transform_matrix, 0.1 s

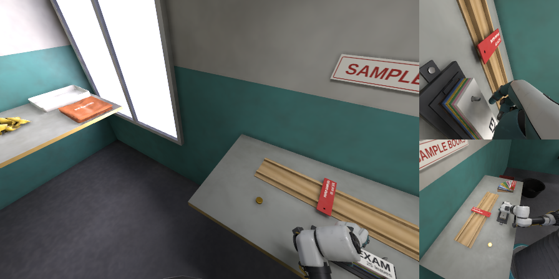R 320 -410 47, -23 -52 -82, 91 -42 1, 46, tips 15 4 124, 15 89 125, 6 43 71, -10 40 61, -22 40 56. Base. Camera 78 8 662, 76 11 -64, 14 -99 0
matrix: 0.348 0.909 -0.230 0.320 0.743 -0.417 -0.524 -0.410 -0.572 0.012 -0.820 0.047; gripper: 0.046; thumb: 0.015 0.004 0.124; index: 0.015 0.089 0.125; middle: 0.006 0.043 0.071; ring: -0.010 0.040 0.061; little: -0.022 0.040 0.056
base: 0.000 0.000 0.000

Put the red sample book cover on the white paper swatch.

matrix: 0.348 0.909 -0.230 0.320 0.743 -0.417 -0.524 -0.410 -0.572 0.012 -0.820 0.049; gripper: 0.047; middle: 0.006 0.043 0.073; ring: -0.010 0.040 0.063; little: -0.021 0.040 0.058
